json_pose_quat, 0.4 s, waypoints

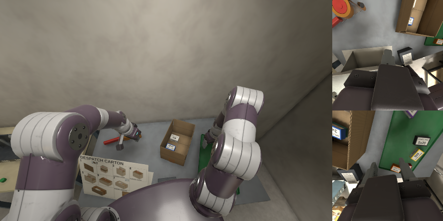R 315 -390 231, 1 2 -100, -4 -100 -2, 63. L 408 43 347, 11 -22 -97, -61 -79 11, 0. Base. Camera 19 -22 961, 66 -18 -73, -26 -97 0
{"right": {"position": [0.315, -0.390, 0.231], "rotation": [0.008, -1.000, 0.018, -0.004], "gripper": 0.063}, "left": {"position": [0.408, 0.043, 0.347], "rotation": [0.086, 0.941, -0.315, 0.089], "gripper": 0.000}, "base": [0.000, 0.000, 0.000]}

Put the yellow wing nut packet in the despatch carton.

{"right": {"position": [0.253, -0.497, 0.185], "rotation": [0.002, -0.966, 0.257, -0.001], "gripper": 0.067}, "left": {"position": [0.407, 0.042, 0.347], "rotation": [0.085, 0.941, -0.315, 0.089]}}
